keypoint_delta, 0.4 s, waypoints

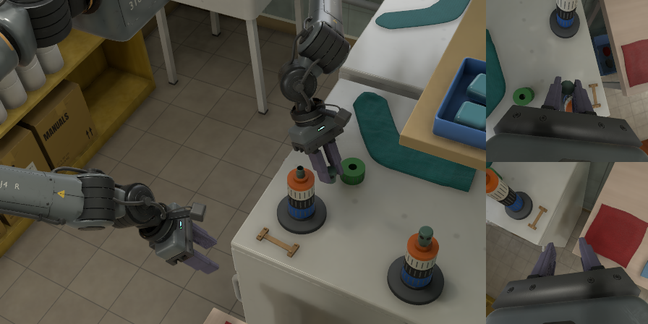R -155 986 638, 53 85 5, 9 0 -100, 46. L 91 978 815, 28 88 -39, -80 0 -59, 24. Base. Camera 1991, -7 75 66, 100 9 0

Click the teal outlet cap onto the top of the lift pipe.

R500500500500500499500499499 L442468513515500508498500501 B500500500
